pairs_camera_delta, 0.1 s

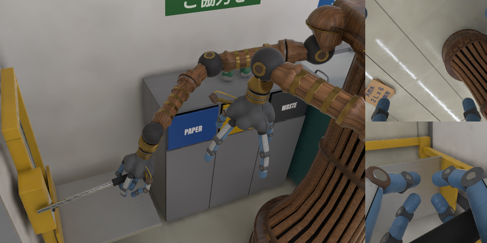R -217 275 1373, -39 82 42, -86 -48 15, 30, tips 0 -25 179, 25 0 179, 0 25 178, -25 0 179. L 169 74 1013, -13 76 64, -48 -61 63, 195, tips 0 110 179, 110 0 179, 0 -110 179, -110 0 179. Camera 1951, 3 -78 -62

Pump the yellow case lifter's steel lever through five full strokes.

R: position x=-7 y=-36 z=-34 rotation rx=+1.3 ry=+1.4 rz=-1.7 grip=+1 thumb thumb_x=+0 thumb_y=+0 thumb_z=-1 index index_x=+0 index_y=+0 index_z=+0 middle middle_x=+0 middle_y=+0 middle_z=+0 ring ring_x=+0 ring_y=+0 ring_z=+0 | L: position x=+0 y=+0 z=+0 rotation rx=+0.0 ry=-0.1 rz=+0.1
